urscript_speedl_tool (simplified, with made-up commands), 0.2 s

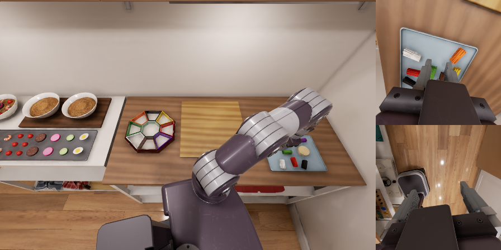R 521 592 -415, 0 100 0, 21 0 -98, 94. L 488 757 381, 0 100 0, -7 0 100, 31. Base. Head 78 56. Camera 845, 0 83 56, 100 0 0

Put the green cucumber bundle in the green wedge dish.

right: speedl(in_tool([0.000, 0.000, 0.000, 0.00, 0.00, 0.00]), a=5)
right: rq_move(0)
left: speedl(in_tool([-0.206, -0.027, 0.016, 0.00, 0.02, 0.25]), a=5)
left: rq_move(170)
set_base([0.000, 0.000, 0.00])
set_head([0.00, 0.00])
